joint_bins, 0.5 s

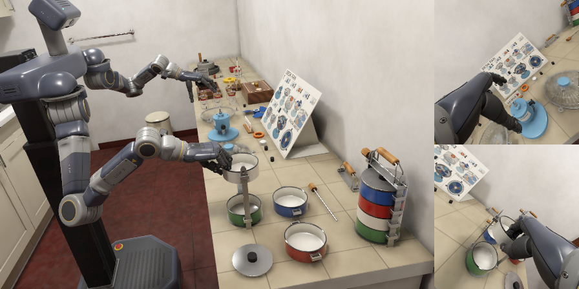R joints 82 38 -57 109 50 -64 -11, 514 -372 981, 41 2 -91, 91 9 41, 0, tips 17 42 124, 21 57 123, 4 55 121, -10 40 66, -21 39 60. L joints 69 65 -73 120 46 -66 31, 512 218 1032, 33 -7 -94, -92 19 -34, 96, tips 15 12 123, 23 -106 124, 6 -106 125, -10 -40 66, -21 -39 60. Torso joints 564. Base. Camera 464 -1154 1471, 5 89 -46, 99 -12 -12

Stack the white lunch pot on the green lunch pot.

154 81 102 105 122 161 73 0 128 128 128 128 128 128 128 128 128 128 128 128 128 128 128 128 128 128 128 128 128 128 255 128 128 128 128 128 128 128 128 128 128 128 128 128 128 128 127 128 128 128
